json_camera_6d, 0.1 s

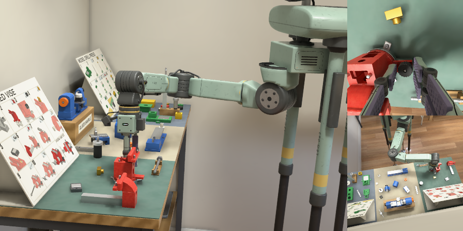R -138 142 1520, -2 99 10, 18 -10 98, 29. Base. Camera 1355, 4 -97 -24
{"arm": {"position": [-0.138, 0.142, 1.520], "rotation": [-0.984, -0.037, 0.174, 0.177, -0.097, 0.979], "gripper": 0.029}, "base": [0.000, 0.000, 0.000]}

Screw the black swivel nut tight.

{"arm": {"position": [-0.138, 0.142, 1.520], "rotation": [-0.961, -0.051, 0.271, 0.275, -0.092, 0.957], "gripper": 0.021}, "base": [0.000, 0.000, 0.000]}
